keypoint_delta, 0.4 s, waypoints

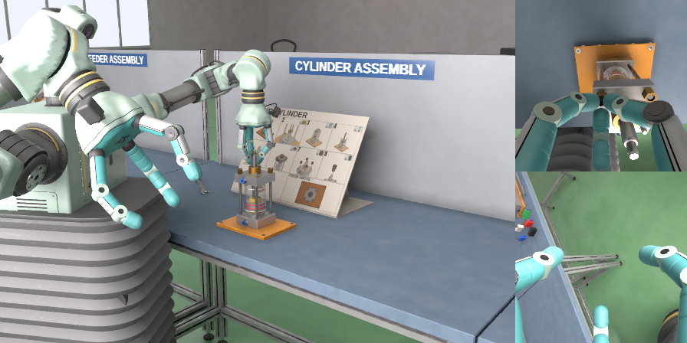R -119 197 670, 62 75 -24, -70 66 27, 86, tips 0 -51 147, 45 25 147, -45 25 147. L -15 327 1443, 0 100 0, 97 0 -25, 6, tips 0 11 146, 9 -5 146, -10 -6 146. Base. Camera 504, 0 24 97, 100 2 0

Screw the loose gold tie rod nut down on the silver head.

R500500501498503500504497498t500499500i500500500m499500500 L500512499505501500496501502t500500500i500500500m500500500 B500500500
